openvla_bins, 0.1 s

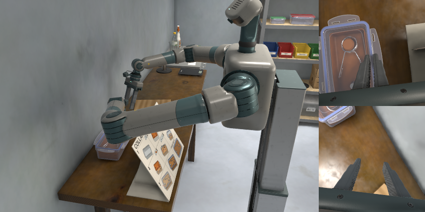R -191 -3 1766, -25 94 23, -62 -34 71, 56. L -188 170 1513, 4 67 74, 98 10 -15, 8. Base. Camera 907, -2 -90 -44

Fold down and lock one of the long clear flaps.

128 128 128 128 128 128 110 128 128 128 128 128 128 0 128 128 128
